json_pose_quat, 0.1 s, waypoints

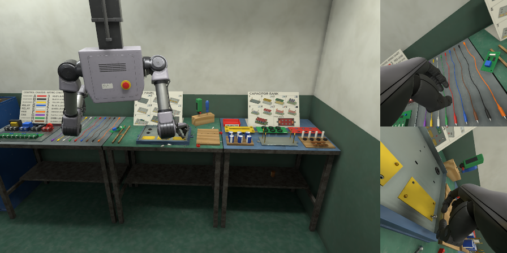R 251 -406 829, -14 -51 -85, 88 -46 13, 5, tips 15 32 108, 22 61 109, 5 44 74, -11 40 66, -27 38 59. L 460 309 1008, 0 0 -100, -100 0 0, 19, tips 15 -30 124, 22 -63 125, 5 -64 125, -12 -63 122, -32 -65 109. Base. Camera -1302 -136 1599, 90 -18 -40, -20 -98 -1
{"right": {"position": [0.251, -0.406, 0.829], "rotation": [0.193, 0.833, 0.481, -0.197], "gripper": 0.005, "thumb": [0.015, 0.032, 0.108], "index": [0.022, 0.061, 0.109], "middle": [0.005, 0.044, 0.074], "ring": [-0.011, 0.040, 0.066], "little": [-0.027, 0.038, 0.059]}, "left": {"position": [0.460, 0.309, 1.008], "rotation": [0.001, 0.706, -0.708, -0.002], "gripper": 0.019, "thumb": [0.015, -0.030, 0.124], "index": [0.022, -0.063, 0.125], "middle": [0.005, -0.064, 0.125], "ring": [-0.012, -0.063, 0.122], "little": [-0.032, -0.065, 0.109]}, "base": [0.000, 0.000, 0.000]}

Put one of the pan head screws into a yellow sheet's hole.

{"right": {"position": [0.250, -0.407, 0.830], "rotation": [0.171, 0.843, 0.482, -0.165], "index": [0.022, 0.060, 0.109], "middle": [0.005, 0.044, 0.073], "ring": [-0.011, 0.040, 0.065]}, "left": {"rotation": [0.000, 0.706, -0.708, -0.002], "thumb": [0.015, -0.030, 0.125], "ring": [-0.012, -0.062, 0.122], "little": [-0.032, -0.064, 0.109]}}
